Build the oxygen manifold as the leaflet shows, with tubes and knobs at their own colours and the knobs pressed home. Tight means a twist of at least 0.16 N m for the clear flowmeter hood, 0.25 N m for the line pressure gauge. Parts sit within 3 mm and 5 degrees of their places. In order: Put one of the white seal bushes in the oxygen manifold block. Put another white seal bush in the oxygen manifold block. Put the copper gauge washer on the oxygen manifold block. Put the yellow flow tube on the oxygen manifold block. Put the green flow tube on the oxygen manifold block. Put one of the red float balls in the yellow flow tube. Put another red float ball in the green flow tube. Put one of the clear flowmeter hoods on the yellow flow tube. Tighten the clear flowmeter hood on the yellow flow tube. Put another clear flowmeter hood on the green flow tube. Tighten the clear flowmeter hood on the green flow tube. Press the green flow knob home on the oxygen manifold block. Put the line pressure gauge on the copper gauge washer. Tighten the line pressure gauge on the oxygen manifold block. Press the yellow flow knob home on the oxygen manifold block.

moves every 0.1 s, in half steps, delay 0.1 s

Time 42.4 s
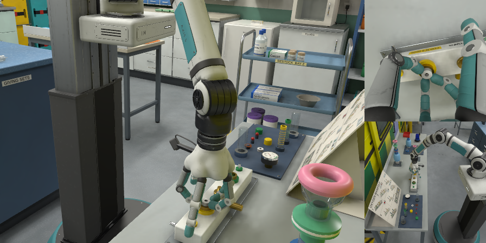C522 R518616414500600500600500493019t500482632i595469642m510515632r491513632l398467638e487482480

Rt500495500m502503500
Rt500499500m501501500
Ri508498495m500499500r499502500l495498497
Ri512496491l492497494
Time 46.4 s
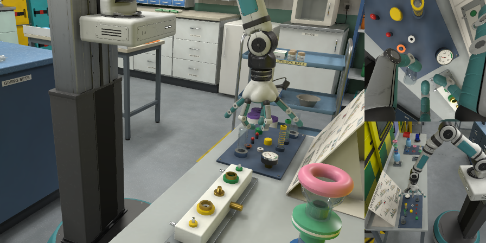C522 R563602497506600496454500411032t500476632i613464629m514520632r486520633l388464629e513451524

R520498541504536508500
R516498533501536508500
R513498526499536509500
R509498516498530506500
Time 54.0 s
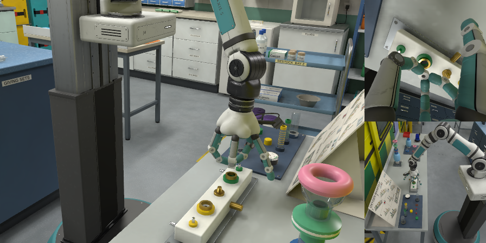C522 R536608448496600497423496436016t500483632i595469642m508511632r490513633l405469642e500463496

hold
R498514499
R498532499
R498534499
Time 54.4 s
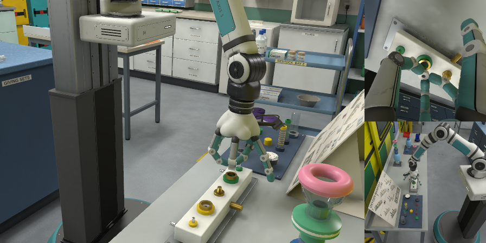C522 R537610447497600497423496436016t500483632i595469642m508511632r490513633l405469642e500464496

R500524500
R499514502
R498508503
R499504502
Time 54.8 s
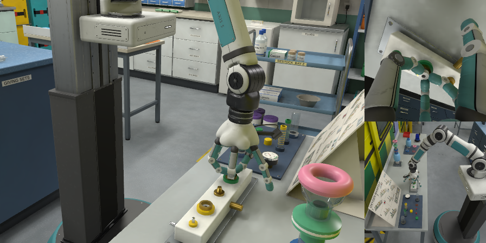C522 R537615447496600497423496436016t500483632i595469642m508511632r490513633l405469642e501469494

hold
hold
hold
R496498502
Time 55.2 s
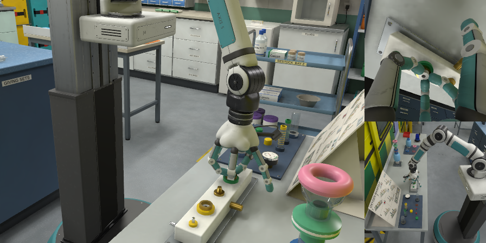C522 R537615447496600497423496436016t500483632i595469642m508511632r490513633l405469642e502469494

hold
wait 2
Rt500502499m500499500r501498499
Rt500500501m500499500r500499500
Rt500499500m500501500r500501500
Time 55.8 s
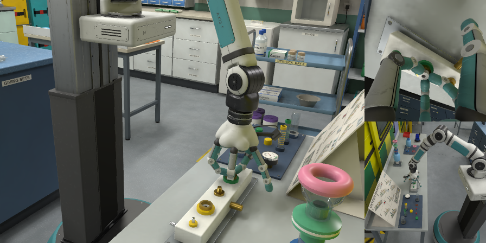C522 R536615447497600497423496436016t500483632i595469642m509511632r490513633l405469642e502469494

Rm501501500r499501500
Rt500499499r499501499
Rt500498500m501502500
Rt500495500m502504500r498503500
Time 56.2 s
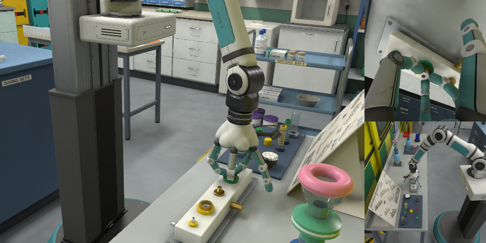C522 R536615447497600497423496436019t500482632i595469642m509512632r489515633l405469642e502469494

Rt500496500i501500499m502504500r498503500l499500499
Rt500498500i505498497m503503500l495498497
Ri507498495m502502500l493498496
Ri511497493l491497494
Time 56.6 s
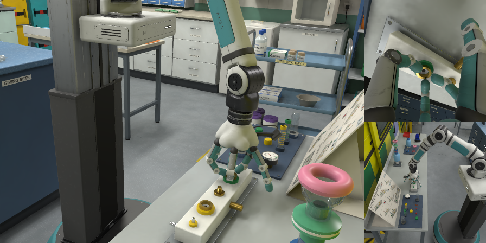C522 R536615447497600497423496436026t500478632i596468641m511516632r487517633l403468641e502469494

Ri511497492l491497493
Ri509497493l491497494
Ri505498495
Rl495499496
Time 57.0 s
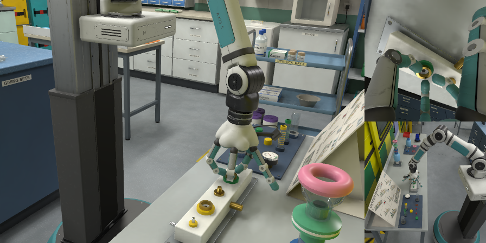C522 R536615447497600497423496436028t500478632i609465633m513517632r487518633l392465633e502469494

R499486502i503499497
R499464502i502499498m500501501
R499448502
R499444502i504499496
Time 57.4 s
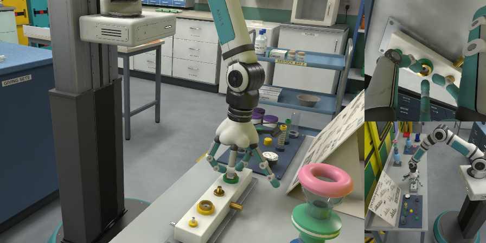C522 R536612447497600497423496436028t500478632i609464632m513517632r487518633l388464630e501467495

R499458502
R500480500
Ri503499498
R497498500
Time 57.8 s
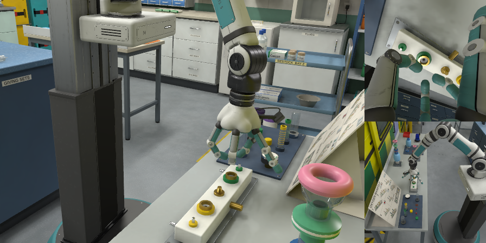C522 R536604447497600497423496436028t500478632i610464632m513518633r487518633l388464629e499461497

Ri502499497
Rt500497503i501500499m502502502r498502502l501500501
Rt500483512i494502505m510514511r490514511l507502506
Rt500461517i484505512m525534517r476534517l517505512
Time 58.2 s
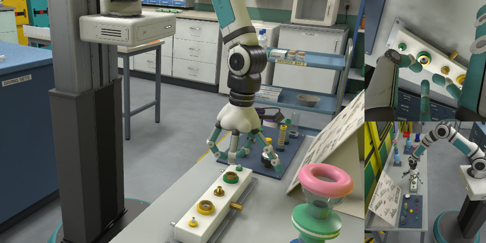C522 R536604447497600497423496436029t500477633i612464630m513518633r487518633l388464629e499461497

Rt500447512i477507515m531543512r469543512l523507515
Rt500453503i480507512m528539503r472538503l520506512
Rt500470497m519525497r481526497
Ri494502503
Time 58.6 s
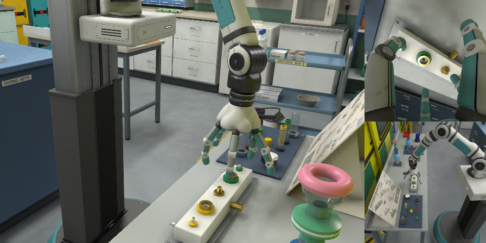C522 R536604447496600497423496436134t500424650i591470644m543560650r457560650l409470644e499461497

Rt500495498m504505498r496505498l502501501
hold
R502494514496500495500t500507500i496501500m498498499r502498500l504501500
R509488536490496486500t500511500i493502500m496495500r504495500l507502500
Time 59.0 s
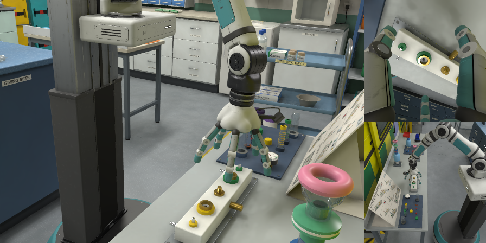C522 R536604447496600497423496436158t500410647i586472647m553572647r447572647l414472647e499461497

R518484561483494479500t500511500i491503500m494493500r506493500l509503500
R525486586480492473500t500508499i491503499m494492499r506492499l509503499
R525490586481492475500t500506499i490503499m494491499r506492499l510503499
R517492563487496481500t500505500i490503500m494491500r506491500l510503500
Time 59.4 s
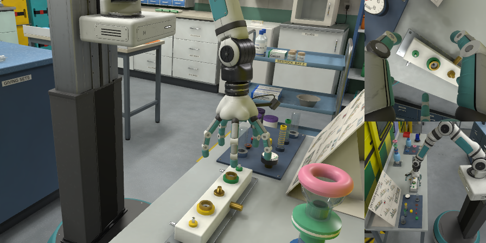C522 R541602459511599487426499433141t500423647i576476647m546564647r454564647l424475647e499452505

R512494542490498486500t500505500i490503500m494492500r506491500l510503500
R509496536491498489500t500505500i490503500m494491500r506491500l510504500
R511496540491496489500t500506500i489504500m493491500r507491500l510504500
R514496546494496488500t500507500i489504500m493491500r507491500l511504500
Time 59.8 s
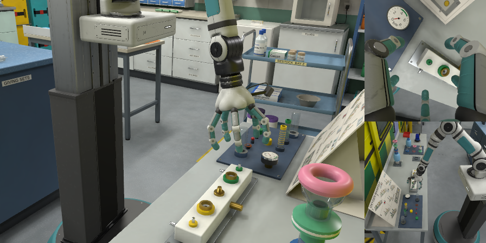C522 R544600470523595478427502431119t500430646i563479647m539554647r461554646l437479647e500447511

R522494569500496493500t500508500i489504500m493491500r507491500l511503500
R530492589506494499500t500508500i489503500m493491500r507490500l511503500
R533492596513492509500t500508500i489503500m493490500r507490500l511503500
R533492592519492518500t500508500i489504500m493490500r507490500l511504500
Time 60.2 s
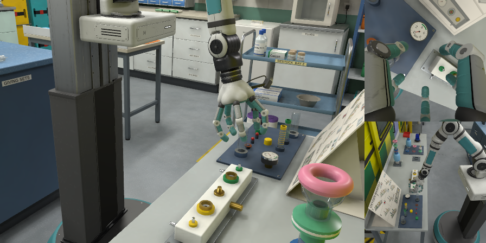C522 R549599484528593478430505429095t500439646i550484647m531543647r469543647l449483647e503445518

R533490589522494525500t500509500i489504500m493490500r507491500l511504500
R534490590521494532500t500510500i489504500m493490500r507491500l511504500
R531492581518494530500t500511500i489504500m493491500r507491500l511504500
R524496563516494523500t500511500i488504500m493491500r507490500l512504500
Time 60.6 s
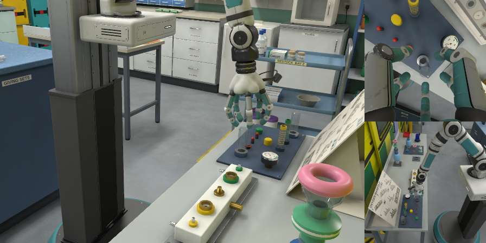C522 R556598504512599493433503426069t500450647i537488647m523531647r477532647l462488647e508444528

R512496538510494514500t500511500i493502500m497496500r504494500l507502500
R502498514t500511500i495501500m497495500r503496500l506502500
R496498502502500501500t500511500i496501500m498496500r502497500l504501500
Rt500504500i498501499m499498499r501498499l503501499
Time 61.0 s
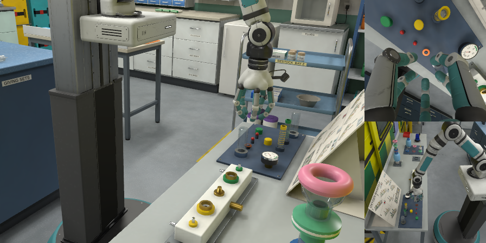C522 R559598514500600500436500423046t500465647i527491647m517524647r483523647l473491647e512446532

Rt500503498i492503497m495494497r505493497l508502497
Rt500502500i499500500m499499500r501499500l501500500
R500512497501492498500t500504501i499500501m499499501r500499501l501500501
R499534494506478495500t500503501l499500501
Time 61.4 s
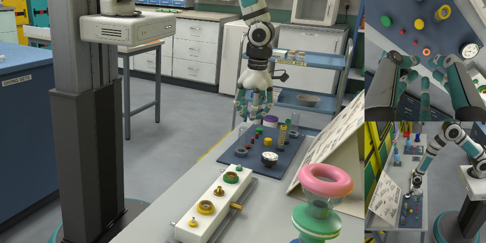C522 R559598514500600500435500424034t500471646i522493645m514519645r487518645l478493646e512446532

R497556493508478496500
R498570496t500503499i495502498m497495498r503496498l505502498
R498576499t500502500i499500500m500500499r501500500l500500499
R497572500t500502500i501500500m501501500r500501500l499500500
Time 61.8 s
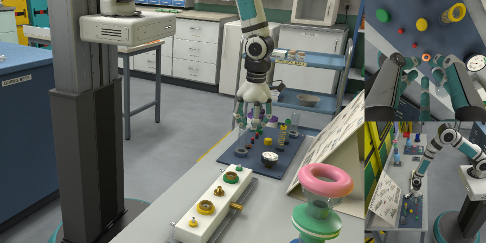C522 R559609513501600504445504417032t500474647i522493646m514519646r486519646l478493646e517454528

R496560499
R497544498
R498526499
hold
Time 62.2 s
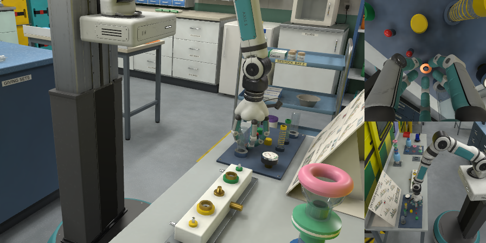C522 R559622513501600504445504417032t500476647i523493646m514519646r486519646l478493646e523465525

hold
R497498500
Rt500504500i497501500m498498500r502497500l503501500
Rt500505500i495501500m497497500r503496500l504501500
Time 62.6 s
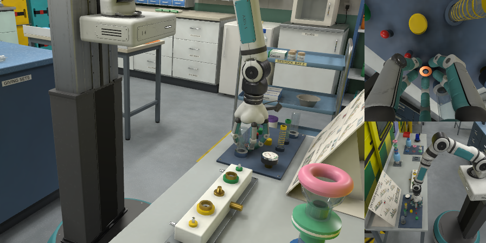C522 R559624513502600504445504417031t500477647i522493647m514519646r486519646l478493646e524466525

Rt500505500m497496500l504501500
Rt500505500i495501500m497496500r503496500l504501500
Rt500505500i495502500m497496500r503496500l504501500
Rt500500499i495502500m501500500r500499500l505501500
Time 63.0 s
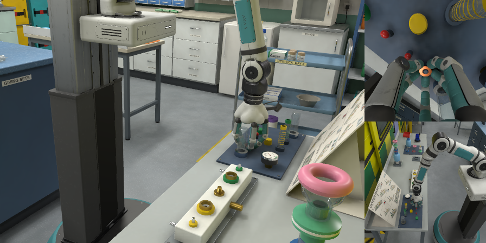C522 R559624513502600504445504417023t500482647i518494647m511516647r489516647l482494647e524466525

Rt500503498i496502498m498496498r503496498l504501498
Rt500506496i492503495m495492495r505492495l508502495
Rl507502495
Rm495493496r505493495
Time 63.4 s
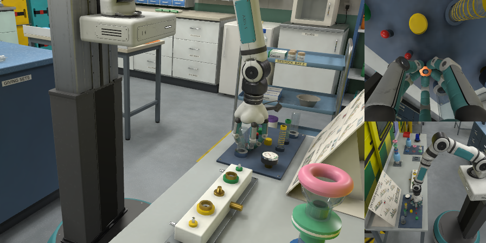C522 R559624513502600504445504417021t500482646i517495647m511515647r489515647l483494646e524466525

Rt500505498i493502496m495494496
Rr506494496
hold
hold
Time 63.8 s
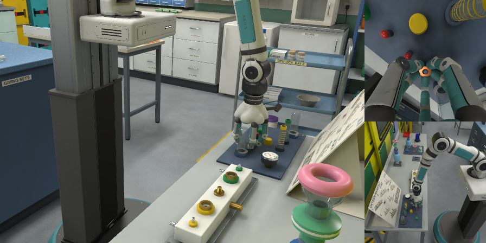C522 R559624513502600504445504417021t500482646i517494646m511515646r489515646l483494646e524466525

hold
R497498498
hold
hold
R498494499
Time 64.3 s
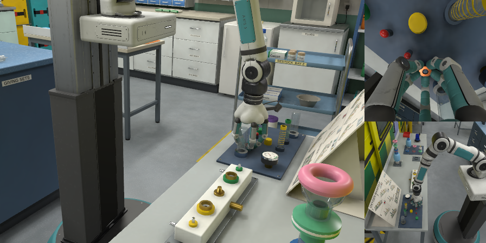C522 R559624513502600504445504417021t500482647i517494646m511515646r489515646l483494646e524466525

R498474499
R498450499
R498426499m495495497
R497410498500500497500
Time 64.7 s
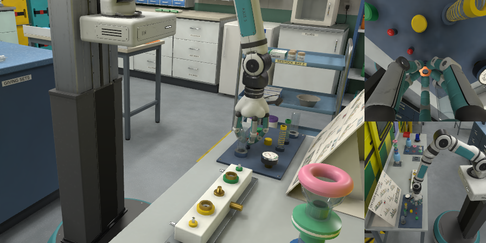C522 R559617513502600504445504417021t500482647i517494646m511515646r489515646l483494646e521462526

R491404484494498491500
R483408466487500484500
R472430439481500479500
R463456420476500476500
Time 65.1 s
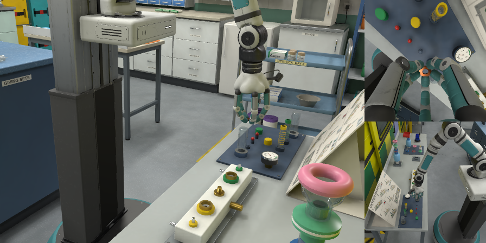C522 R557597508511599497445504416021t500482646i517494646m511515646r489515646l483495646e510446529

R463480418477502477500
R467494425481502479500
R467500425479500481500
R460504414475500480500
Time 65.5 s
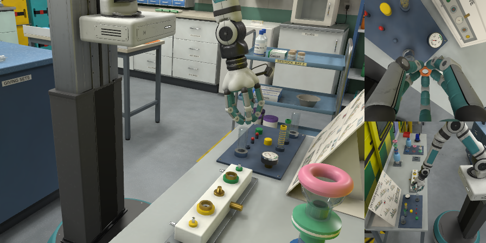C522 R550593491527595482445500416021t500482646i517494646m511515646r489515646l483495646e501440524

R456508403474502484500
R457514401482504495500
R460518401494504508500
R462518400508502520500
